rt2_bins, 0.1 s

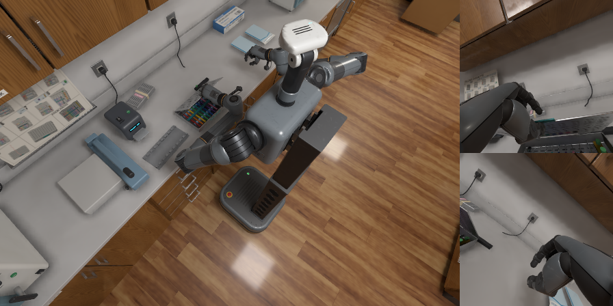R 457 -370 174, 42 1 -91, 91 0 42, 6, tips 17 30 123, 25 63 125, 6 44 75, -13 41 66. L 478 -24 182, 64 -18 -75, -75 -38 -55, 7, tips 16 -30 123, 25 -63 125, 6 -44 75, -13 -40 67. Base. Camera -122 539 1121, 26 -36 -90, -76 -65 4

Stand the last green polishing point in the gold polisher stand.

0 128 128 128 128 128 128 238 128 128 128 128 128 128 128 128 128 128 128 128 120 128 119 128 123 128 239 128 128 128 128 128 128 128 128 128 128 128 128 128 128 128
